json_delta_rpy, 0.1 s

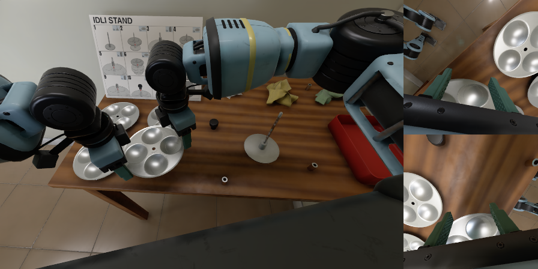R 475 -7 103, 2 -1 -100, -94 -35 -1, 70. L 415 148 103, 0 1 -100, 93 36 0, 70. Base. Camera 197 -14 469, 58 -12 -80, -20 -98 0

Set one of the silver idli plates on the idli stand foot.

{"right": {"position": {"x": 0.3, "y": -4.7, "z": 16.0}, "rotation": {"roll": 0.0, "pitch": -0.1, "yaw": -1.4}}, "left": {"position": {"x": 3.3, "y": -2.9, "z": 16.0}, "rotation": {"roll": 0.0, "pitch": 0.0, "yaw": -1.5}}}
